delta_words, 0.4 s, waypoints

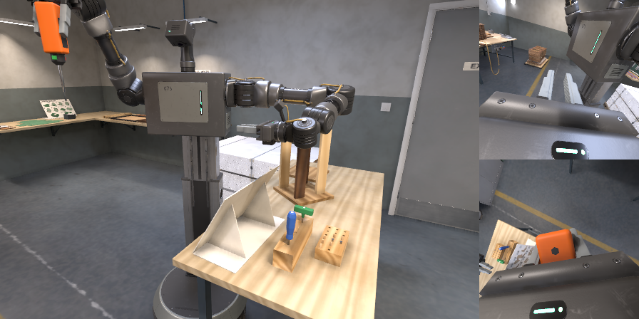R -442 -99 680, 6 90 -43, -99 0 -14, 42. L 10 165 869, -89 2 45, 45 -1 89, 21. Base. Camera 636, 0 30 95, 100 -1 0

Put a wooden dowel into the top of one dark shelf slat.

R up 1 away 1 tipaway 0 close 10 L right 88 down 72 away 2 tipnear 3 ccw 8 tipright 23 B500500500
